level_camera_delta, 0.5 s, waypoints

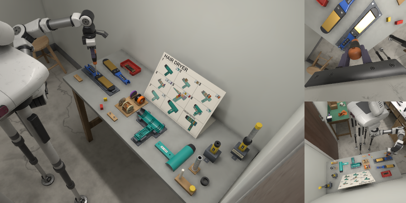R -291 811 1063, 1 100 1, 21 1 -98, 31. Base. Camera 1021, 5 75 66, 100 -7 0

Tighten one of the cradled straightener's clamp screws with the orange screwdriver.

R500505499500599501490 B500500500
